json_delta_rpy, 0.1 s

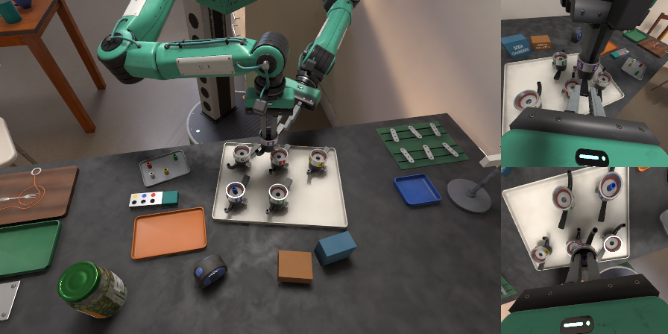R 601 -446 147, 8 -4 -100, -79 -61 -4, 12. L 591 -371 121, 11 -87 -49, -99 -13 0, 17. Camera 902 -853 655, -41 46 -79, 74 67 0

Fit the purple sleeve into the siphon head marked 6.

{"right": {"position": {"x": -0.2, "y": -0.3, "z": 3.3}, "grip": 0.10}, "left": {"grip": 0.00}}
